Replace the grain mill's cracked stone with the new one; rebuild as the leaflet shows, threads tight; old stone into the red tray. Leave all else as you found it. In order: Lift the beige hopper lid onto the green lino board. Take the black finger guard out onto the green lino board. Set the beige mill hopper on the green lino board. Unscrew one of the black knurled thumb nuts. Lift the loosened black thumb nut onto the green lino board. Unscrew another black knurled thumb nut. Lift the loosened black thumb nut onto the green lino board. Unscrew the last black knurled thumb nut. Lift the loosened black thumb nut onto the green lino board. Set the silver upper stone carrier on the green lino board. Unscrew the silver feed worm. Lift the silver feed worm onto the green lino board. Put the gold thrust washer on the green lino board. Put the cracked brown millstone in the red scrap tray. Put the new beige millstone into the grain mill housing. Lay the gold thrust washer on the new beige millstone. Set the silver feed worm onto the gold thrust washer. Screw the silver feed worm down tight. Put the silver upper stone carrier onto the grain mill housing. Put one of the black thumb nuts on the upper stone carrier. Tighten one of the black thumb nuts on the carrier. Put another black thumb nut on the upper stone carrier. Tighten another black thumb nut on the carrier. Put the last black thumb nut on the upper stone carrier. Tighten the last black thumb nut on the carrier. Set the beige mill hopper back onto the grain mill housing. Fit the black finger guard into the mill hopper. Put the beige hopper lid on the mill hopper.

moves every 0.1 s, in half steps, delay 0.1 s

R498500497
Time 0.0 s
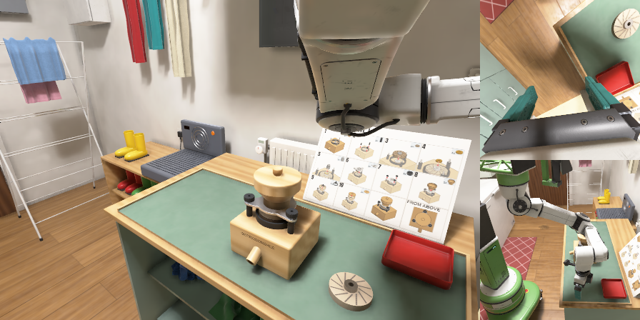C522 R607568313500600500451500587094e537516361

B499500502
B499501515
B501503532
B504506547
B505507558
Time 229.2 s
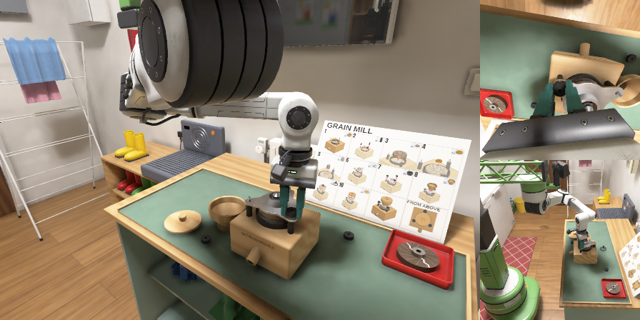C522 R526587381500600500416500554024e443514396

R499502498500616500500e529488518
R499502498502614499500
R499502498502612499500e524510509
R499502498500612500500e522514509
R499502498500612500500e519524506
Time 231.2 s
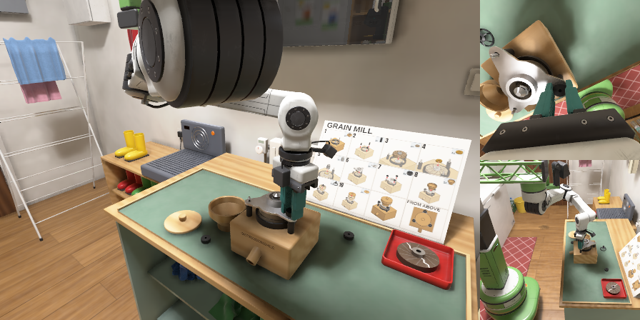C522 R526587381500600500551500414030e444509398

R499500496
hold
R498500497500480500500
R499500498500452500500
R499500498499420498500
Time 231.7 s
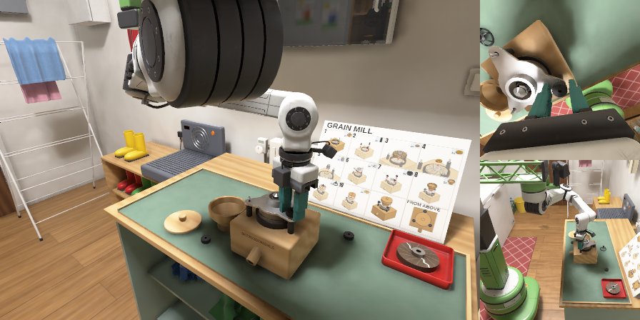C522 R526587381500600500560500420035e444511397

R499500498500394500500
R498500497500382500500
R499500496500380500500
R499500498500378500500
R499502498500378500500
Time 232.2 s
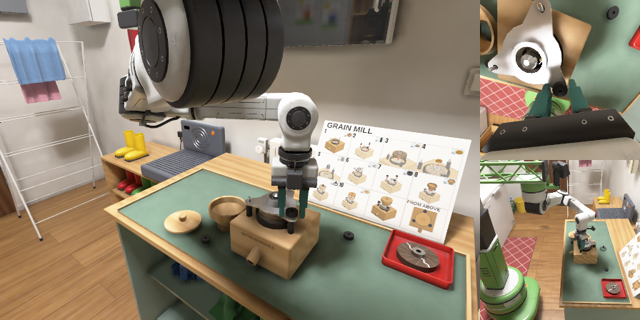C522 R526587380500600499600500505035e441524392

R499502498500378500500
R499500498501378502500
R499500496501378502500
R499500496500378500500
R499500498500378500500
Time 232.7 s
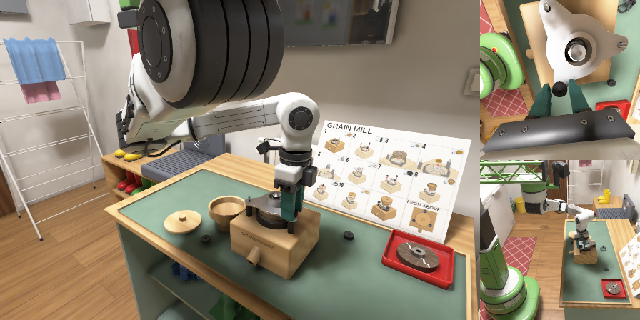C522 R526587380500600500539500592035e441541383

R499500498500378500500
R498500497500378500500
R498500497500380500500
R499502498500380500500e542556473
R499502498500378500500e534530492
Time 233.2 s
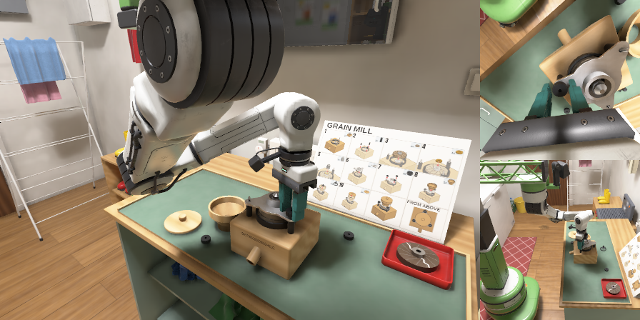C522 R526587381501600500435500576035e446557372

R499500498500378500500e524508509
R498500497500378500500e521498514
R499500496500378500500e518498514
R499500498500378500500e518498514
R499500498499390498500e514492519
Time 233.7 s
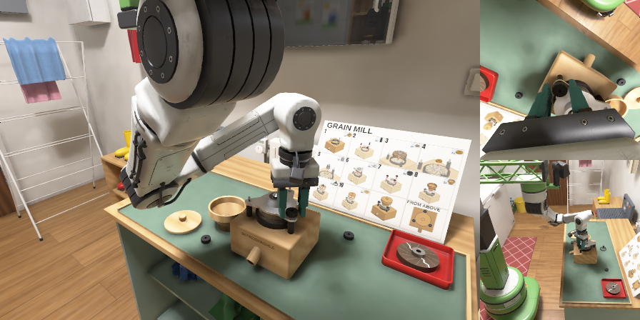C522 R526587380500600500403500475035e447558371

R499500498499408498483e509482528
R498500497500440500500e510480530
R499500498500474500500
hold
hold
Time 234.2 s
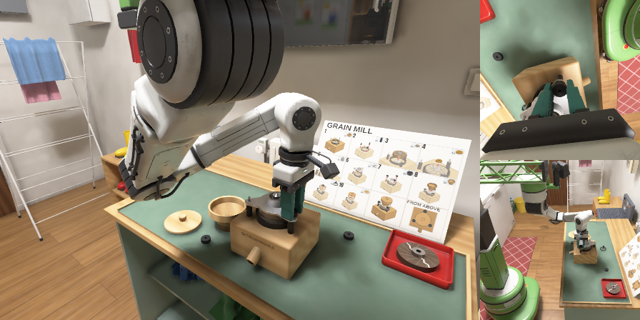C522 R526587381500600500432500427026e445556373

R499500498500500500500
hold
R499500498500518500490e508470534
R499500498500548500500e495424566
R499500498500580500500e498404577
R499500498500606500500
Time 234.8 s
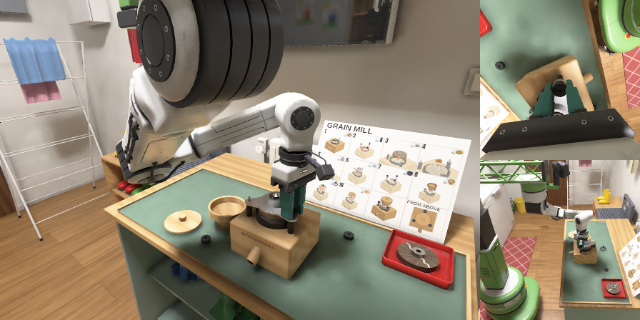C522 R526587381500600500413500451026e442543382

R499500498500620500500e515434554
R499500498500624500500
R499500498502622499500
R499500498502622499500e526442541
R499500498502620499500e526452535
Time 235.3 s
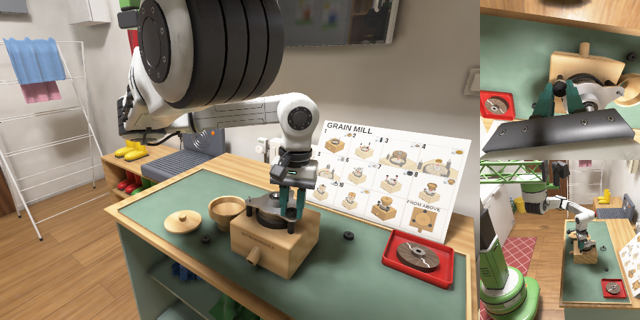C522 R526587381500600500417500556026e441526391

R499500498502614499500e526472525
R499500498502614499500
R499500498502618499500
R499500498502618499500
R499500498500616500500
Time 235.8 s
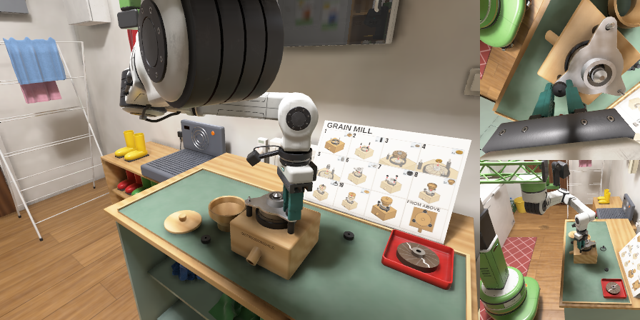C522 R526587381500600500508500600026e443514396

R499500498500612500500e528492517
R499500498502610499500
R499500498502610499500e527500512
R499502498502612499500e520516507
R499502498502612499500e522520506
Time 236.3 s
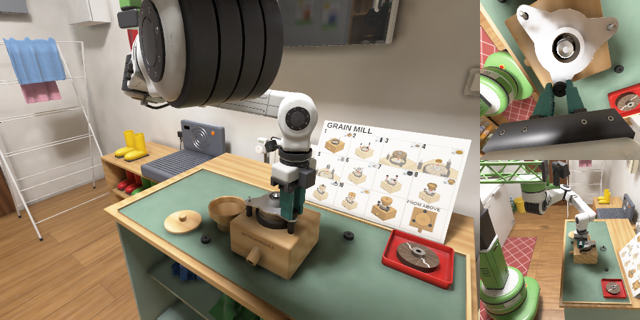C522 R526587381500600500589500545026e444510397

R499502498502610499500e522512509
R499502498502610499500e523514508
R499502498502612499500e519522506
R499502498502612499500e520516507
R499502498502604499500e523506510
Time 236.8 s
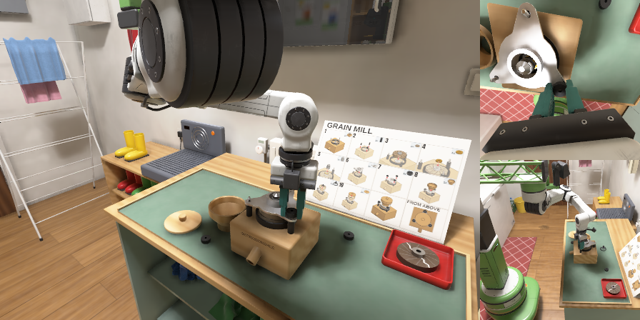C522 R526587381500600500586500448026e444510397

R499502498500590500500e524504512
R499500498500566500510
R499500498500534500500
hold
hold
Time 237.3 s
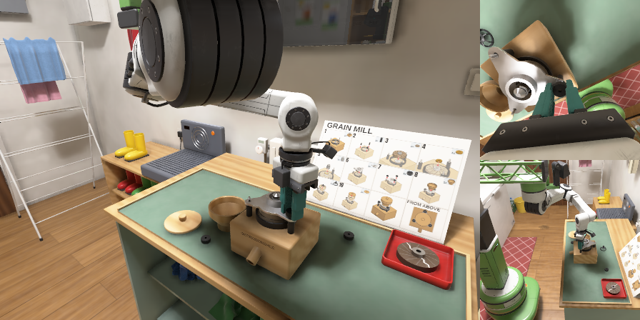C522 R526587381500600500551500414029e445508398

hold
hold
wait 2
R499502496500470500500
R499502496500436500500
R498500497500406500500
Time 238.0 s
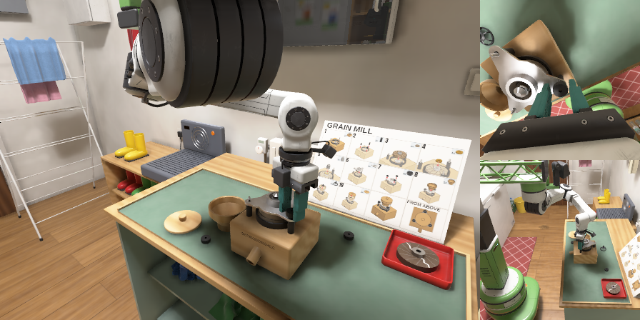C522 R526587381500600500563500423036e444511397

R498500497500388500500
R499500498502380499500
R500500497500378500500
R500500497500378500500
R499502498500378500500
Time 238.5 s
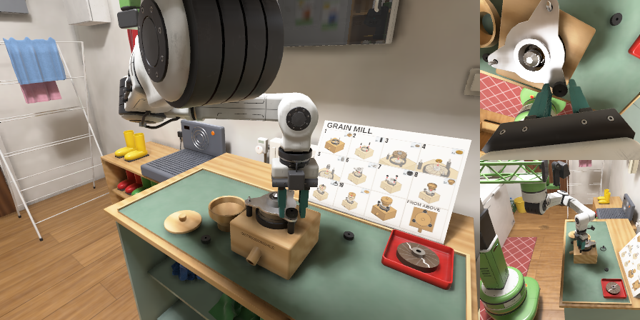C522 R526587381500600499599500515036e441525391

R498502497500378500500
R498500497500378500500
R499500496500380500500
R499500498500380500500
R499500498498378501500
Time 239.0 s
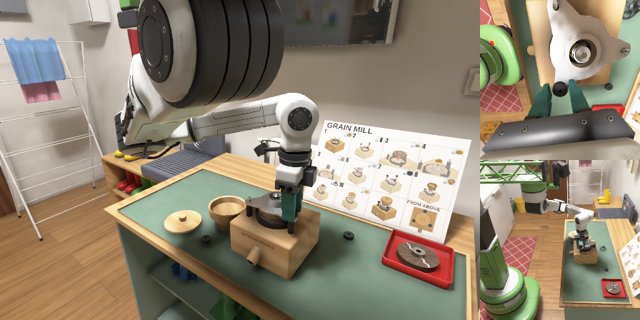C522 R526587380501600500531500595036e441541383

R499500498498378501500
R499502498501378502500
R498502497501378502500
R499500496500378500500e541554474
R499500496500378500500e531526494
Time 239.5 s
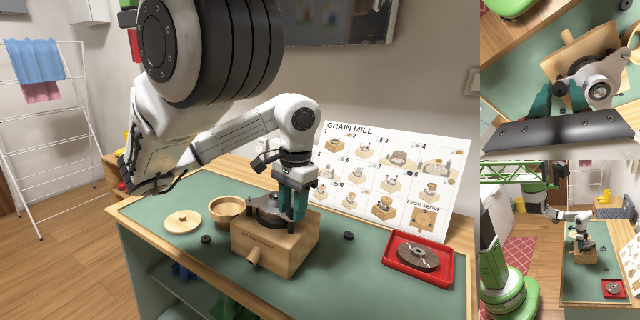C522 R526587381500600500428500570036e446558371

R499500498500378500500e523506510
R497500500500378500500e518498514
R499500498500378500500e518498514
R499500498500382500500e518498514
R499502498500398500500e518500514
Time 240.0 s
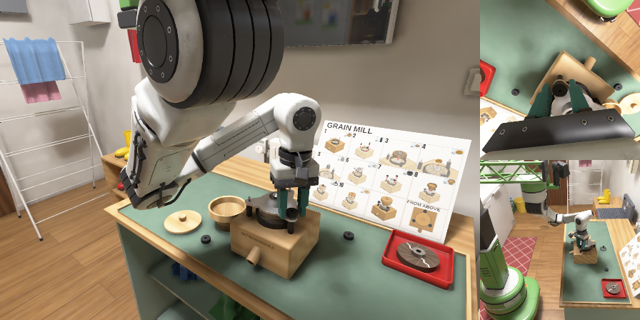C522 R526587381500600500406500467036e447559371

R498500497500420500483e518500514
R498500497500454500500
R499500498500482500500
hold
hold
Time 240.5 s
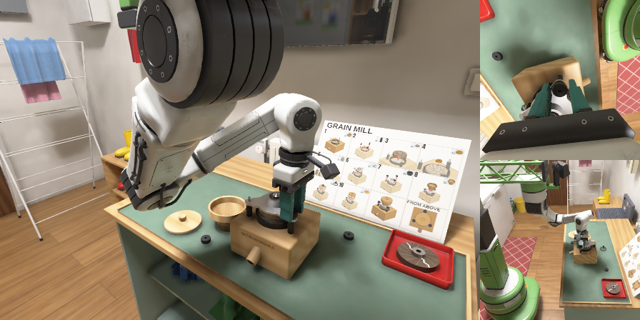C522 R526587381500600500433500426028e447559370

hold
R499500498500506497500e511488522
R499500498500532497500e497450550
R499500498500562500490e489412578
R499500498500592500500e496406578
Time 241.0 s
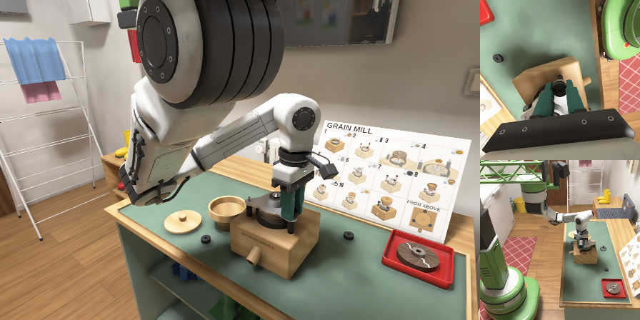C522 R526587381500600500422500437026e443550377

R499500498502612499500
R499500498502622499500
R499500498502622499500e520436550
R499500498502622499500
R499500498502620499500
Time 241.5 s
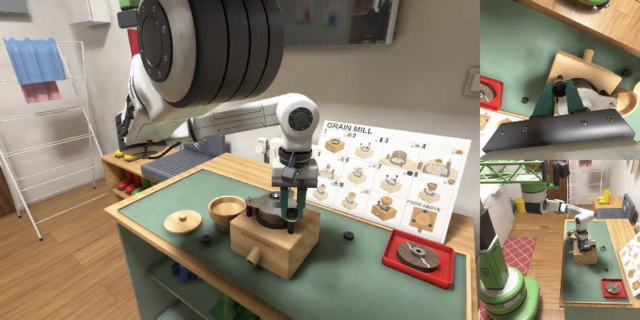C522 R526587381500600500406500534025e441530389

R499500498502618499500
R498500497502614499500e526466528
R498500497502614499500
R499500498501618502500
R499500498501622502500
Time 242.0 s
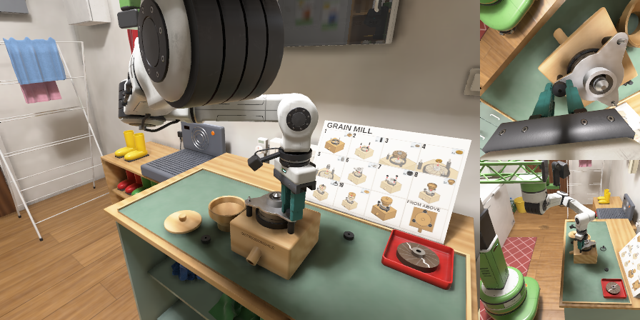C522 R526587381501600500484500599025e442518394

R499500498502622499500
R499500498502618499500
R499500498502614499500e525498514
R499500498502612499500e524510509
R499500498502610499500e526506511
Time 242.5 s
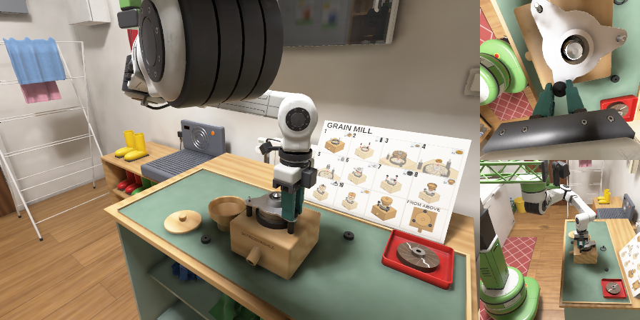C522 R526587381500600499579500561025e444510397

R499500498502610499500e520516507
R499500498502612499500e520516507
R499500498502612499500e516522505
R499500498500612497500
R499500498500608497500e520510507
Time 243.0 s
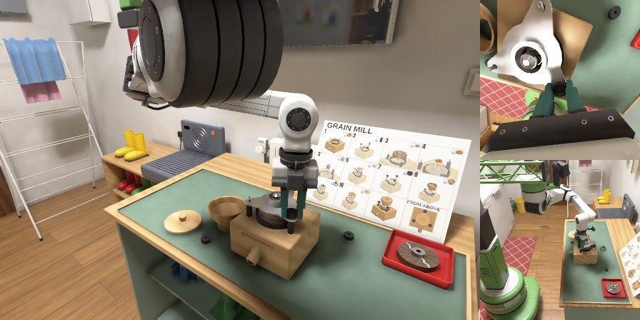C522 R526588381499600500594500465025e445510398

R499500498502596499500e520514507
R499500498500578500510
R499500498500546500500
hold
hold
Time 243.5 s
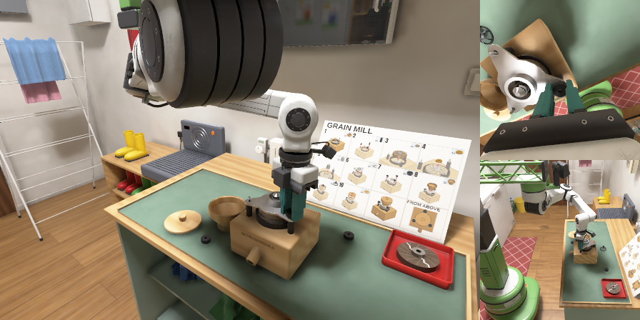C522 R526588381500600500552500414029e445508398

R500500497499500498500
hold
R498500497500496500500
R498500497500470500500
R499500498500438500500
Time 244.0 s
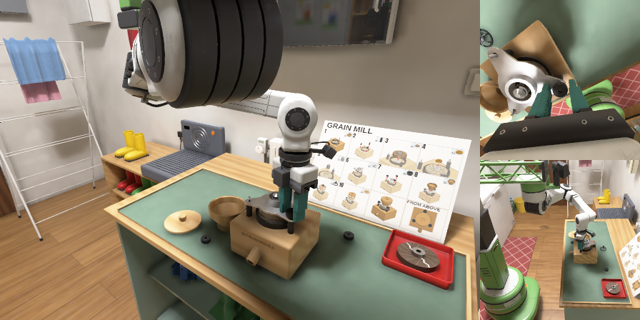C522 R526587381500600500554500416035e444509398

R500500497500408500500
R499502496500390500500
R498502497500380500500
R498500497501378502500
R499500498501378502500
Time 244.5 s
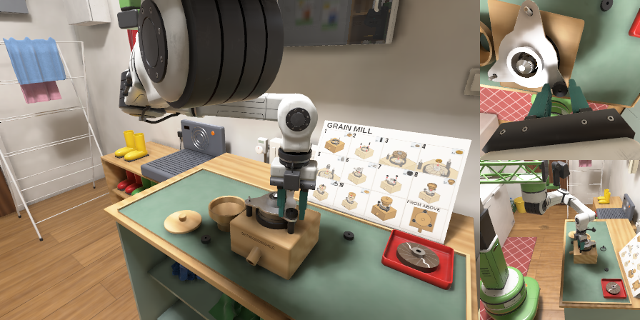C522 R526588381500600500600499492035e441521393

R500500497500378500500
R499500498500378500500
R499500498500378500500
R498502497500378500500
R498502497500378500500
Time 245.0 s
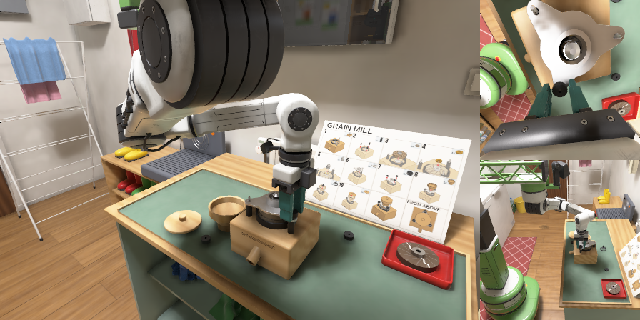C522 R526587381501600500551500586035e441538385

R500500497500378500500
R500500497500378500500
R499500498500380500500
R498500497498380501500
R498500497498378501500e542556473
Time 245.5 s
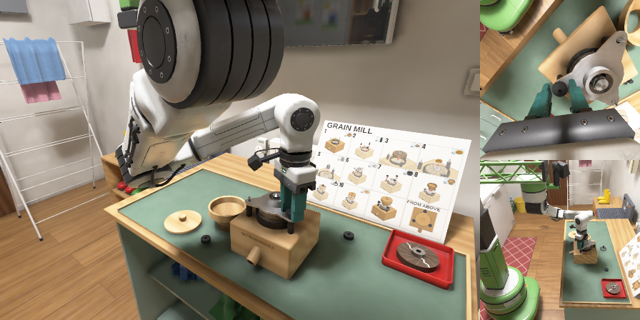C522 R526587381501600500446500584035e445555373

R498502497500378500500e534528492
R499502498501378502500e523506508
R499500498500378500500e521498514
R499500498500378500500e519498516
R498500497500382500500e518498514
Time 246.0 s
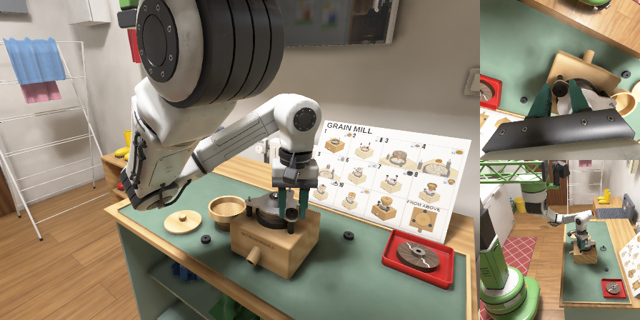C522 R526588381500600500401500488035e447559370

R499500498500398500500e518498514
R499500498500418500483e518500514
R499500498500452500500
hold
hold
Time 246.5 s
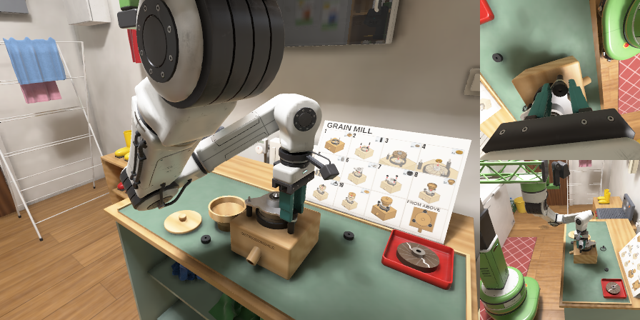C522 R526587381500600500432500426027e447559370

hold
hold
hold
R499500498500500500490
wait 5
R499500498502530499500e495444556
R499500498500564500500e480386597
R499500498500584500500e491382594
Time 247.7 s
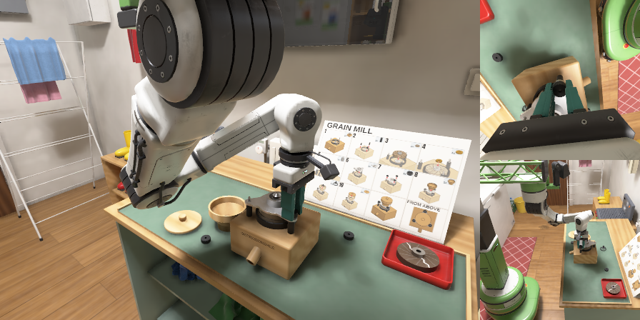C522 R526587381500600500422500437024e443548378

R499500498500592500500
R499500498500602500500e517440550
R499500498502612499500
R499500498502618499500
R499500498502620499500e524446539
